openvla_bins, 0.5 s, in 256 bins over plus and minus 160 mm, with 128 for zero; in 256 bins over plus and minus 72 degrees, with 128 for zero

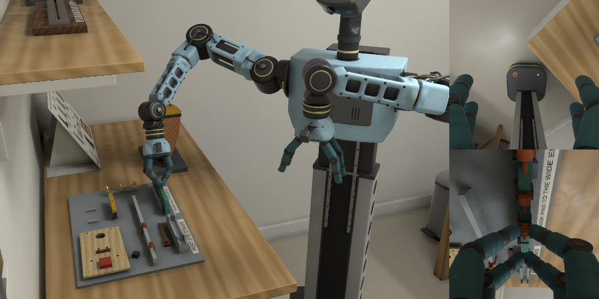R -203 98 1557, 11 99 6, 94 -12 30, 6, tips 19 -10 131, 19 12 130, -19 5 130, -19 -5 130. L 202 45 1137, 1 91 41, -90 -17 40, 112, tips 19 66 131, 19 -66 131, -19 -66 131, -19 66 131. Base. Camera 822, -1 -91 -41

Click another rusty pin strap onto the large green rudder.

129 138 133 128 128 128 0 128 131 126 128 124 126 128 124 126 128 132 126 129 128 128 128 128 128 255 128 128 128 128 128 128 128 128 128 128 128 128 128 128 128
